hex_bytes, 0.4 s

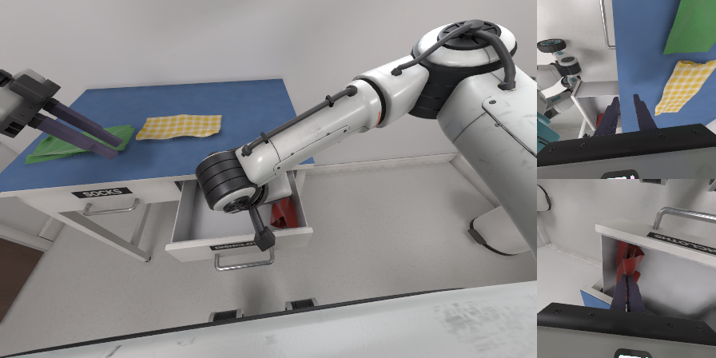R 14 406 256, 26 86 44, -93 34 -11, 4. L -367 289 325, 48 87 13, -25 0 97, 33. Base. Head -7 52. Camera 1148, 0 78 62, 100 0 0

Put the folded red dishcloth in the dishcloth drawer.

802860814800800800F81800800800800800800BE9800800800800800
